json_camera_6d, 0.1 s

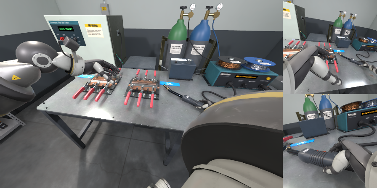R 426 76 711, -56 7 83, 64 -60 48, 39, tips 8 11 104, 17 63 105, 2 61 105, -10 57 102, -21 59 92. L -104 -72 371, 77 49 42, 1 64 -77, 76, tips 13 5 104, 18 -84 106, 3 -84 106, -10 -84 102, -23 -83 89. Head -36 40. Camera 541, 0 -77 -64
{"right": {"position": [0.426, 0.076, 0.711], "rotation": [-0.527, -0.798, -0.291, 0.640, -0.599, 0.481], "gripper": 0.039, "thumb": [0.008, 0.011, 0.104], "index": [0.017, 0.063, 0.105], "middle": [0.002, 0.061, 0.105], "ring": [-0.010, 0.057, 0.102], "little": [-0.021, 0.059, 0.092]}, "left": {"position": [-0.104, -0.072, 0.371], "rotation": [0.640, -0.593, -0.489, 0.008, 0.641, -0.767], "gripper": 0.076, "thumb": [0.013, 0.005, 0.104], "index": [0.018, -0.084, 0.106], "middle": [0.003, -0.084, 0.106], "ring": [-0.010, -0.084, 0.102], "little": [-0.023, -0.083, 0.089]}, "head": [-0.621, 0.699]}

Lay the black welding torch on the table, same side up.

{"right": {"position": [0.426, 0.077, 0.710], "rotation": [-0.522, -0.800, -0.295, 0.643, -0.597, 0.480], "gripper": 0.039, "thumb": [0.009, 0.011, 0.104], "index": [0.017, 0.063, 0.105], "middle": [0.002, 0.062, 0.105], "ring": [-0.010, 0.058, 0.102], "little": [-0.021, 0.060, 0.092]}, "left": {"position": [-0.104, -0.072, 0.371], "rotation": [0.640, -0.592, -0.489, 0.008, 0.642, -0.767], "gripper": 0.076, "thumb": [0.012, 0.005, 0.104], "index": [0.018, -0.084, 0.105], "middle": [0.003, -0.084, 0.106], "ring": [-0.010, -0.084, 0.102], "little": [-0.024, -0.084, 0.088]}, "head": [-0.622, 0.699]}
